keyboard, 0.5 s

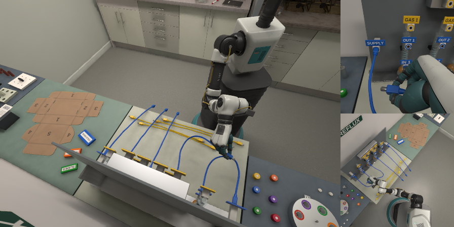R 227 654 231, 33 80 -50, -69 -15 -71, 2, tips 13 35 124, 17 59 125, 7 45 63, -10 43 56, -22 42 51. Base. Camera 1679, -3 82 57, 100 4 0

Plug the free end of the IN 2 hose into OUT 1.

> a47 s27 e31 l6 x2 thumb -2 0 0 ring 0 1 -1
